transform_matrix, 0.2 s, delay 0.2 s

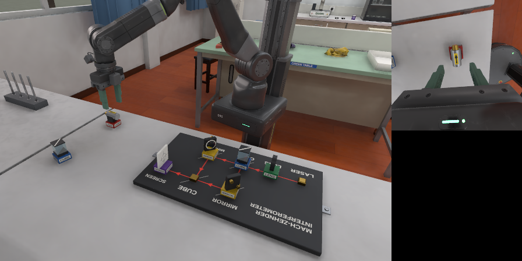R 549 -312 100, 0 0 -100, -99 -17 0, 56. Camera 1005 407 486, -68 -50 -53, -61 79 3
matrix: 0.169 -0.986 -0.003 0.549 -0.986 -0.169 0.003 -0.312 -0.003 0.002 -1.000 0.100; gripper: 0.056

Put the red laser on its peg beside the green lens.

matrix: 0.186 -0.983 -0.001 0.552 -0.983 -0.186 0.003 -0.325 -0.003 0.000 -1.000 0.086
